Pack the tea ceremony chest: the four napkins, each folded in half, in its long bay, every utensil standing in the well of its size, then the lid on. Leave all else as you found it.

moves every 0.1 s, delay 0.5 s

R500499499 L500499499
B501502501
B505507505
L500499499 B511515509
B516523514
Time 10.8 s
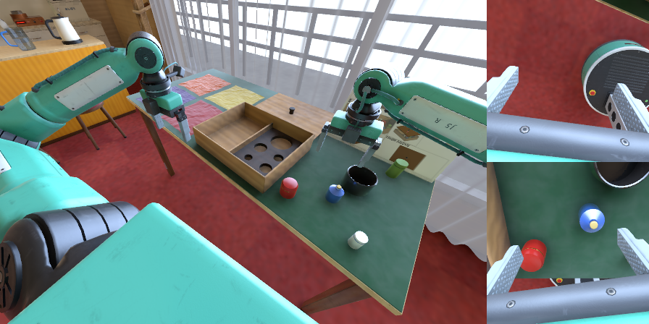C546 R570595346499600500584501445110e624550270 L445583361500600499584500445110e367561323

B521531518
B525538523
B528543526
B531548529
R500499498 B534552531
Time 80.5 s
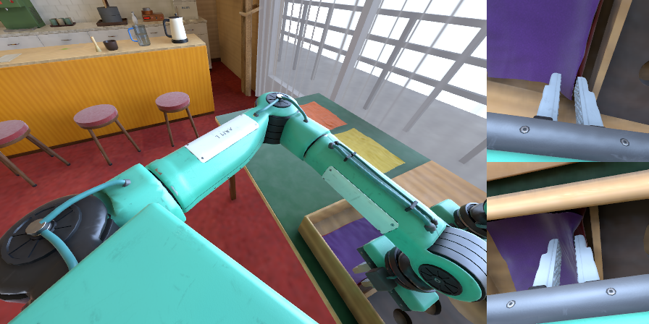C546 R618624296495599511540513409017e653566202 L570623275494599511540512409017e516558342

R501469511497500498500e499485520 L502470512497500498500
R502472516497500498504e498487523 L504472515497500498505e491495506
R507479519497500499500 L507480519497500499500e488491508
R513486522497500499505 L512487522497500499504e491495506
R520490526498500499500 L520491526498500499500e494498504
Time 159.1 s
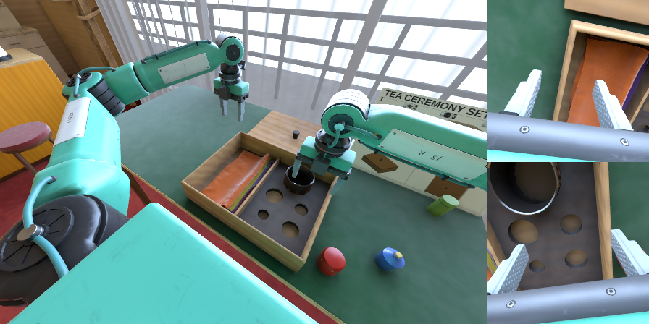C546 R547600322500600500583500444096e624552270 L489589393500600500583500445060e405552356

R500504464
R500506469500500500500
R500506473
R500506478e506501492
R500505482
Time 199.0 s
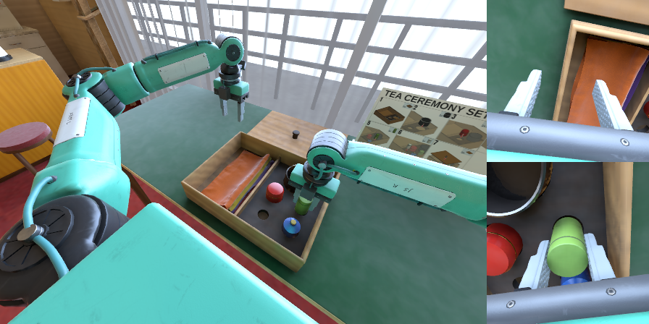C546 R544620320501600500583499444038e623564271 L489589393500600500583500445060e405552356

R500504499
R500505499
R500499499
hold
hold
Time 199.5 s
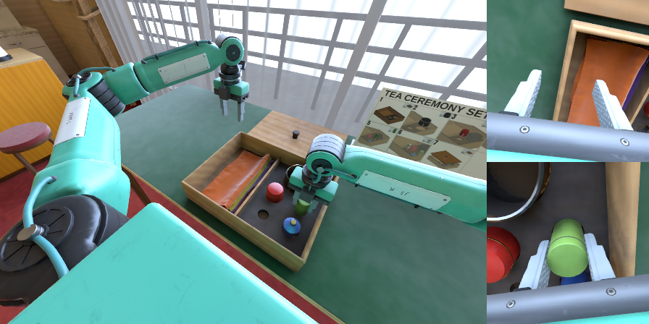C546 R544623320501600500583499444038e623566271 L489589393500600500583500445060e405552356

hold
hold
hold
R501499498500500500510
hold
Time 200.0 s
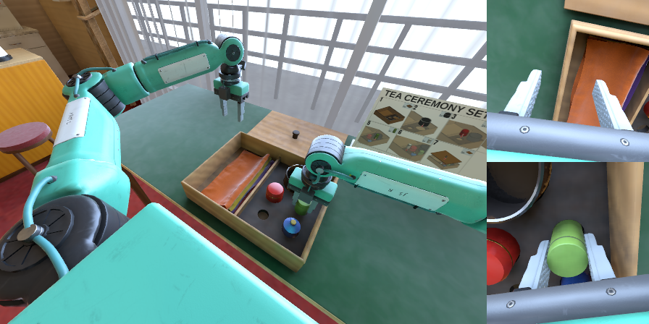C546 R544624320500600500583499444038e623566271 L489589393500600500583500445060e405552356

hold
R500499499
hold
hold
R500497499
R500494499
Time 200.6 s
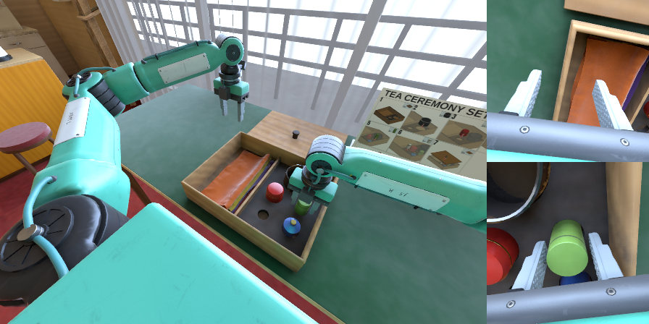C546 R544624320501600500583499444048e623566271 L489589393500600500583500445060e405552356

R500491499
R500490499
R500489499
R500488498
R500485498
R500482498501500501500
R501478498
R503476495
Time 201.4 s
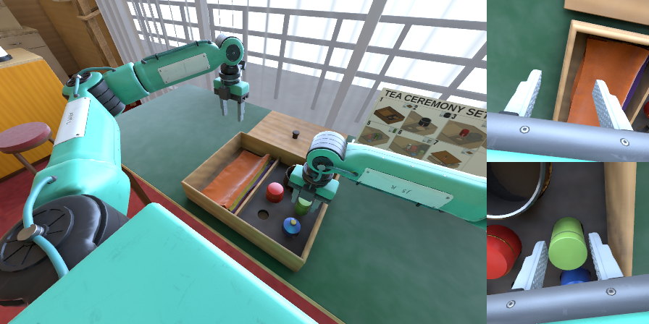C546 R544621320501600500583499444048e623565271 L489589393500600500583500445060e405552356

R508474489498501501500
R513475483497501501500
R517482479497500502500
R520491475496500502500
R523496471496500503500
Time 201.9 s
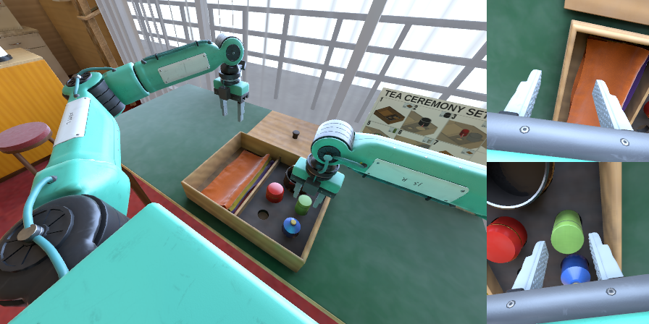C546 R544612320500600500583501444048e624560270 L489589393500600500583500445060e405552356

R525497468495500503503
R529497464495500503500
R532497460495500503500
R534497458495500503500
R534498457495500502500e524501451
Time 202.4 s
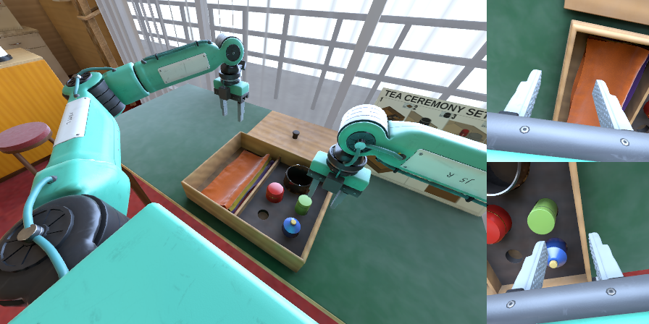C546 R551602311497600496583500444048e631556263 L489589393500600500583500445060e405552356

R533498458495500502500
R532499459495500502500
R530500462496500502500
R527502464496499502500
R525504466496499502500
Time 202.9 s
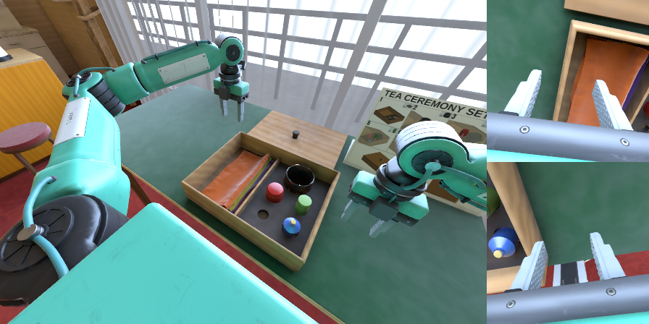C546 R567601292491599488583500444051e644559242 L489589393500600500583500445060e405552357

R524506468497500501500e505502456
R522507471498500501500e502500459
R520508473498500501500
R517508476498500501500
R515508479
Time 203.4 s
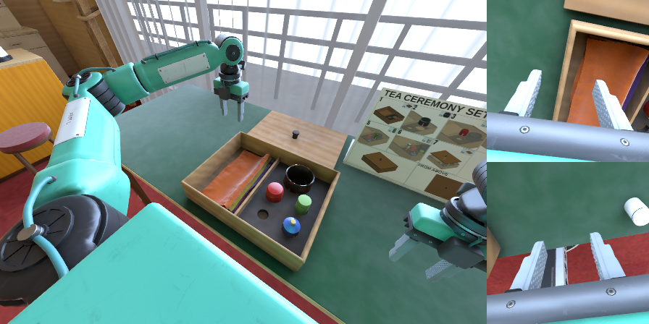C546 R583601272487597480583500444051e653560215 L489589394500600500583500445060e405552357

R513507482499500500500
R511506484499500500500
R509505487499500500500
R507504489499500500500
R505503491499500500500
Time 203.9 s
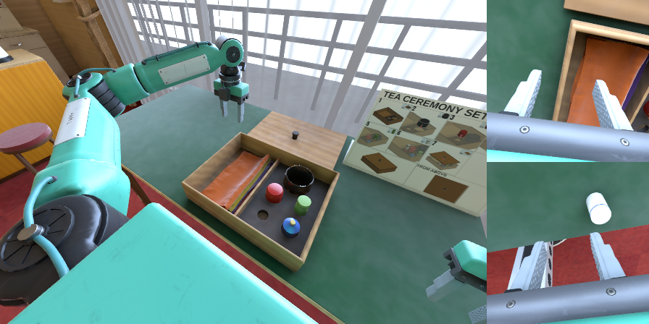C546 R594606258484596476583500444051e654562193 L489590394500600500583500445060e405553357

R504502493
R504502494
R503501495
R502500496
hold
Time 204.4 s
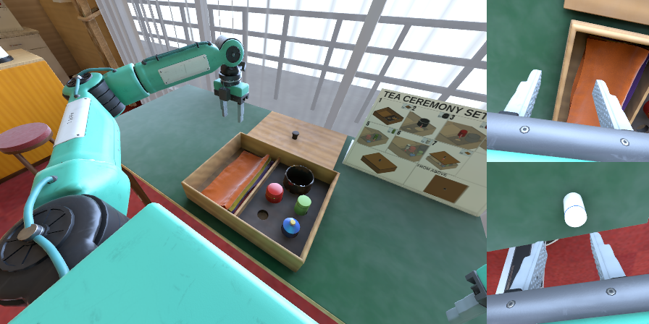C546 R600609250484595475583499444051e653563182 L489590394500600500583500445060e405553357

hold
hold
hold
R499505499
R498512498499500501500
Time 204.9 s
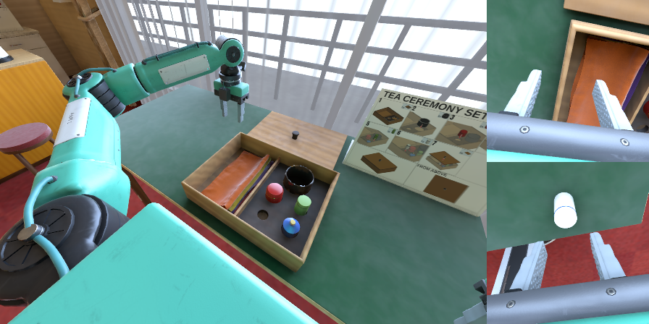C546 R602610247484595474583499444051e652563178 L489590394500600500583500445060e405553357

R497520498
R497525498
R498528498
R499528498
R499523499
R499515500
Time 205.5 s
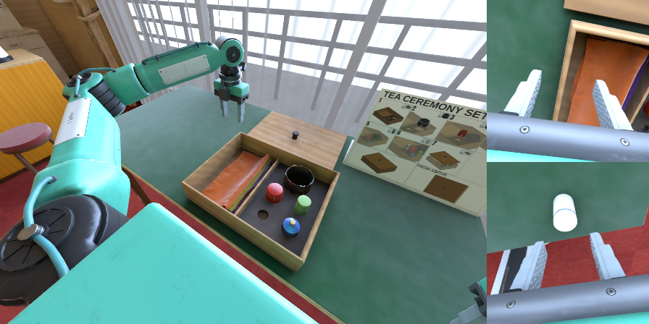C546 R602614247483595473583499444051e652564178 L489590394500600500583500445060e405553357

R500507499
hold
hold
hold
R499499500500500500493
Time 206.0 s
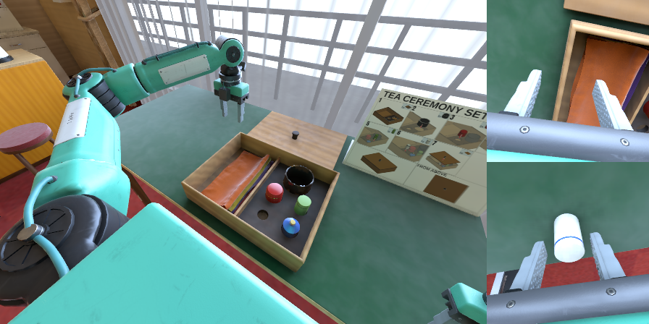C546 R601628246483595473583499444051e651569178 L489590394500600500583500445060e405553357

hold
R500499499500500500493
hold
R500500499500500500493
hold
R499500500500500500493
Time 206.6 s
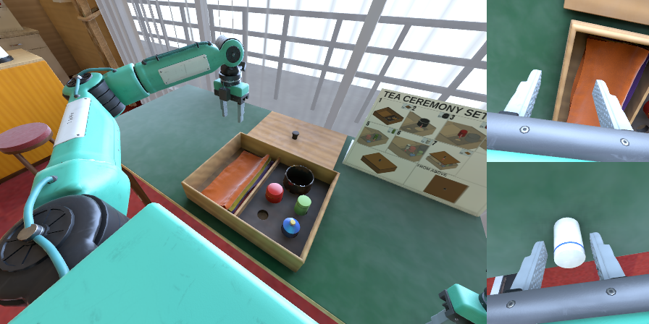C546 R601629246483595473583499444044e651569178 L489590394500600500583500445060e405553357

hold
R499500499501500500493
hold
hold
hold
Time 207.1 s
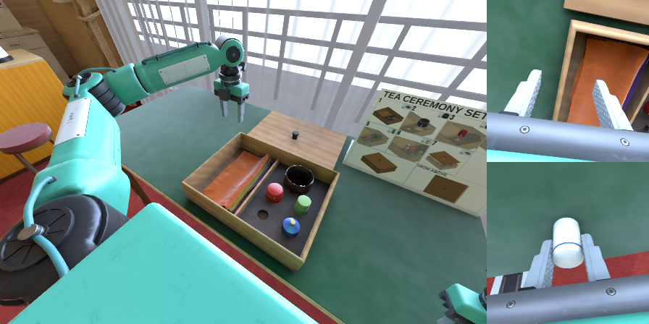C546 R601629246483595473583499444032e651569178 L489590394500600500583500445060e405553357

R500497499
R500494500
R500492500
R499491500
R499490500500500499500
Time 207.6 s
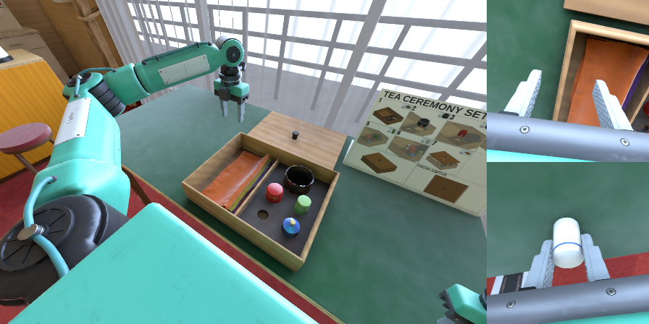C546 R601629246483595474583500444031e651569177 L489590394500600500583500445060e405553357

R500489500
R500487500e502492502
R499486500e502492502
R499485501
R498485502
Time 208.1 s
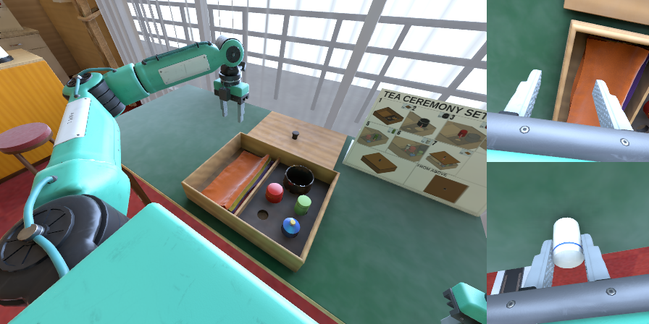C546 R601626247483595474583499444031e651569177 L489590394500600500583500445060e405553357

R496485504
R493484507
R487483511
R482482515
R476483519
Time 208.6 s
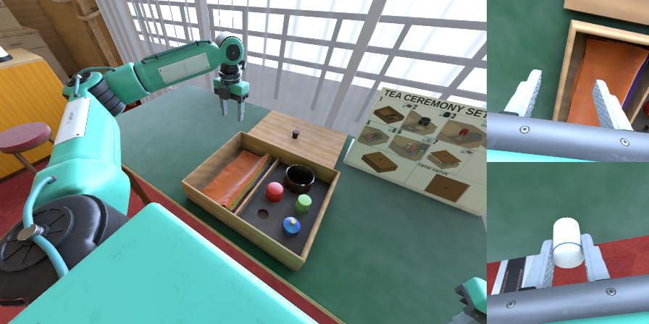C546 R601618247484595474583499444031e652565178 L489589394500600500583500445060e405552357

R471484523
R468486524
R467489524e497496552
R466492524e495497551
R466494524e493498549
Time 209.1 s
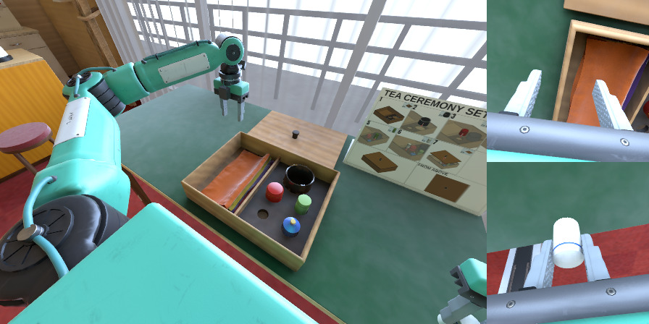C546 R595609253484595474583499444031e653563188 L489589394500600500583500445060e405552357

R465496525e488498552
R464496526
R462496528
R461496529
R461497528
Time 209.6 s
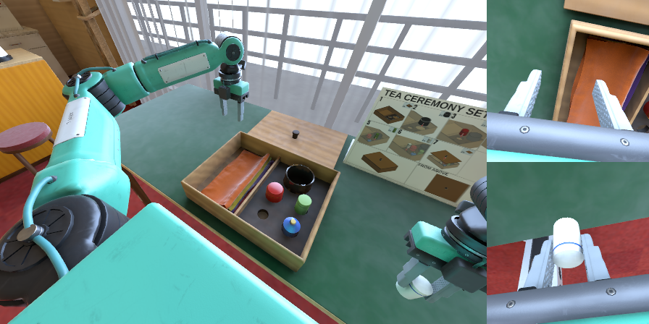C546 R577603266484595473583498444031e653562214 L489589394500600500583500445060e405552357

R461497528e473496547
R461497528501500501500e472495543 Le502499501
R462498528
R464499527
R465499526
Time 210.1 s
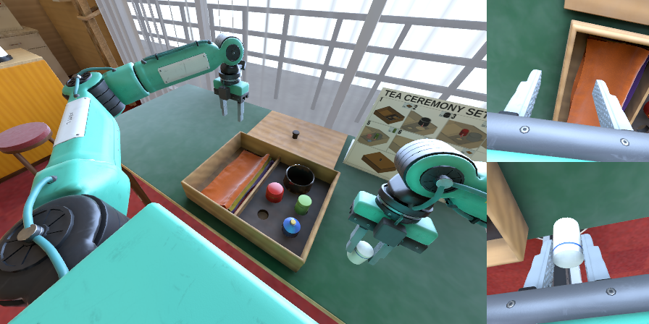C546 R558602281484595473583498444031e644561242 L489589393500600500583500445060e405552357

R467499524
R469499523
R472500521
R473501520
R474505519
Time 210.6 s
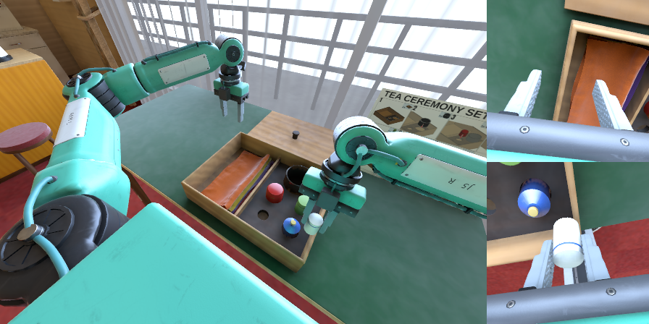C546 R537602297484595473583498444031e629560265 L489590393500600500583500445060e405553356

R475509517
R480512513
R487513509
R494513504
R498513501
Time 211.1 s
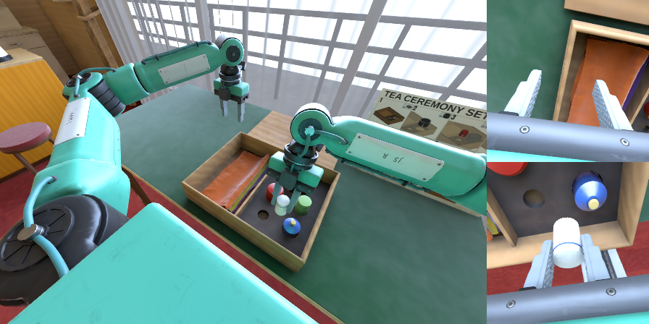C546 R521602309484595473583498444031e613560279 L489590393500600500583500445060e405552356

R500513500
R499513499
R499512499
R500511499e500503500
R501509498
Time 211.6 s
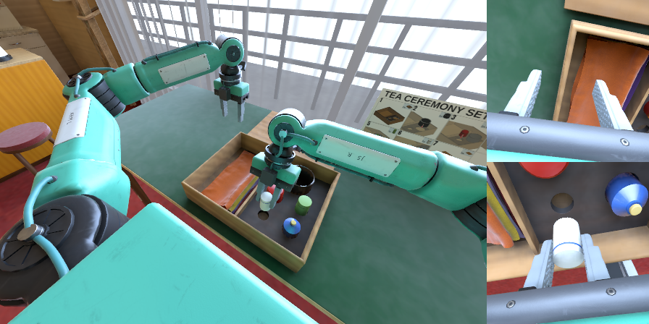C546 R514609314484595473583498444031e604563285 L489590393500600500583500445060e405552356

R500507498
R500506499
R500506499
hold
hold
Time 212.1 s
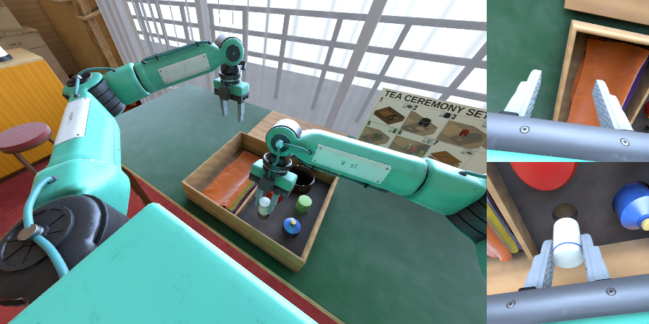C546 R513616315484595473583498444031e604566285 L489589393500600500583500445060e405552356

hold
R500500498
R500503499
R501505499
R501504499
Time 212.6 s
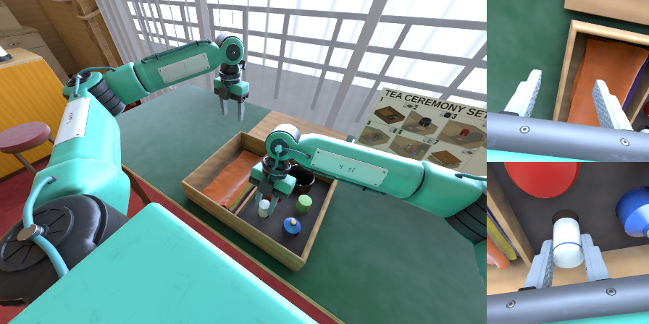C546 R513619315484595474583499444031e604567285 L489589393500600500583500445060e405552356

R500504499
R500504499
R500505499
R501504499
R500504499
R500504498
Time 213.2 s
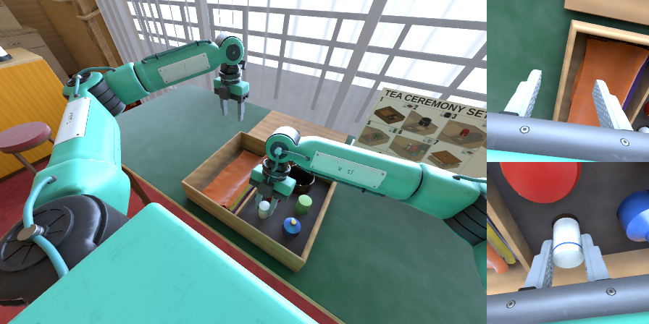C546 R513621315484595473583499444031e604568284 L489589393500600500583500445060e405552356

R500505498
R500505499
R500505499
R500504499
R500499499
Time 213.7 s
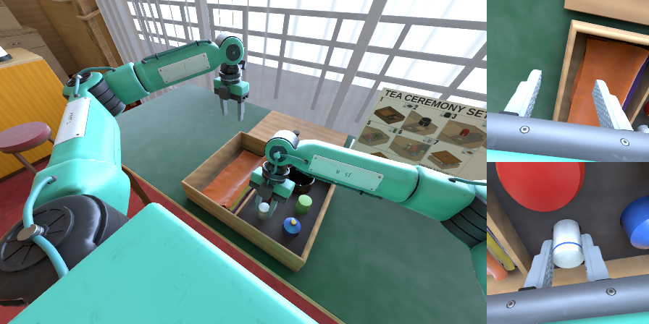C546 R513624315484595474583499444031e604570284 L489589393500600500583500445060e405552356

hold
hold
hold
hold
hold
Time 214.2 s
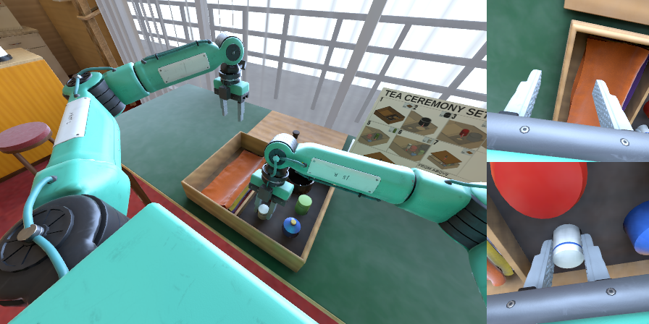C546 R513626315484595474583499444031e604571284 L489589393500600500583500445060e405552357

R501499498500500500511
hold
hold
R500499499
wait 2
R500497499 L502499499
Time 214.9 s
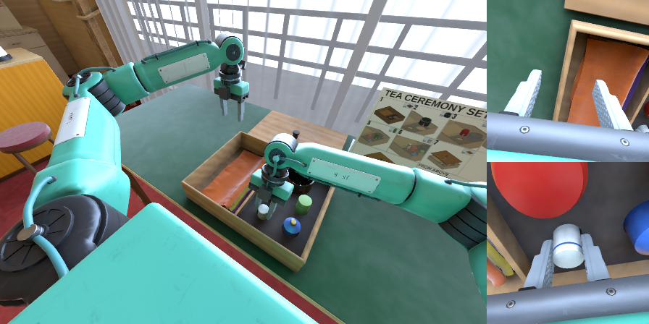C546 R513626315484595473583499444039e604571284 L489589393500600500583500445060e405552356

R500494499 L503499499
R501492499 L504499500
R501490499 L505499500
R500488499 L507500500
R500486499 L509500501
R500483499 L512501502501501500500
R501479499 L515502502
